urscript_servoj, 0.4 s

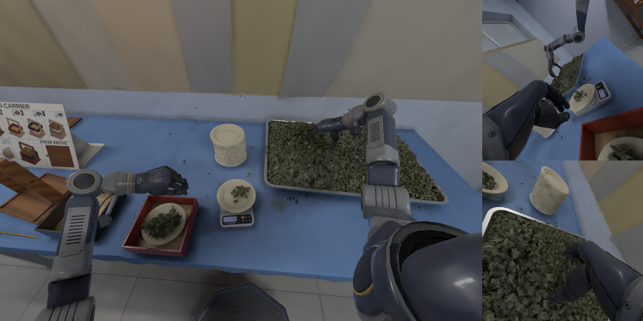R joints 49 64 -26 51 58 -92 -65, 576 -462 901, 4 -5 -100, 75 66 -1, 82, tips 15 -1 124, 21 95 125, 4 95 125, -12 96 122, -28 95 107. L joints 51 35 -49 92 93 -89 -73, 454 111 901, 15 -49 -86, 1 87 -50, 4, tips 15 -37 125, 23 -56 126, 6 -56 125, -10 -40 66, -22 -39 60. Torso joints 522. Base. Head -12 47. Camera 111 -18 1383, 67 -14 -73, -21 -98 0
servoj([0.8637, 1.1103, -0.4595, 0.8846, 1.0094, -1.6012, -1.1285]) # right
rq_move(38) # right
set_thumb([0.015, -0.001, 0.124]) # right
set_index([0.021, 0.095, 0.125]) # right
set_middle([0.004, 0.095, 0.125]) # right
set_ring([-0.012, 0.096, 0.122]) # right
set_little([-0.028, 0.095, 0.107]) # right
servoj([0.8894, 0.6091, -0.8569, 1.6027, 1.6220, -1.5511, -1.2694]) # left
rq_move(245) # left
set_thumb([0.015, -0.037, 0.125]) # left
set_index([0.023, -0.056, 0.126]) # left
set_middle([0.006, -0.056, 0.125]) # left
set_ring([-0.010, -0.040, 0.066]) # left
set_little([-0.022, -0.039, 0.060]) # left
set_torso([0.522])
set_base([0.000, 0.000, 0.0000])
set_head([-0.2093, 0.8189])

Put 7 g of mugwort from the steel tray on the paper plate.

servoj([0.8762, 1.0674, -0.4520, 0.7934, 0.9909, -1.5117, -1.2260]) # right
set_little([-0.028, 0.096, 0.106]) # right
set_thumb([0.015, -0.038, 0.125]) # left
set_ring([-0.010, -0.039, 0.066]) # left
set_little([-0.021, -0.039, 0.060]) # left
set_base([0.000, 0.000, 0.0002])
